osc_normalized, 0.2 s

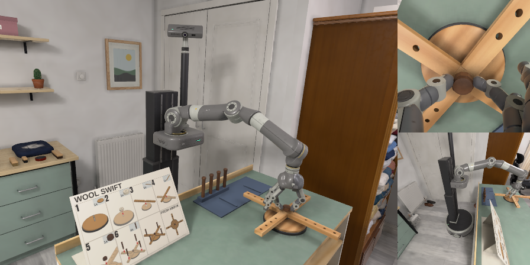R 805 62 91, 0 0 -100, -83 -56 0, 29, tips 0 -28 176, 30 95 177, 0 24 177, -30 95 177. Base. Camera 1265 -996 710, -69 68 -25, 69 72 4

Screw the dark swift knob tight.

[0.013, -0.022, 0.003, -0.008, -0.004, 0.004, 0.82, 0.000, 0.000, 0.000, 0.000, 0.000, 0.000, 0.000, 0.000, 0.000, 0.000, 0.000, 0.000, 0.000, 0.000, 0.000]
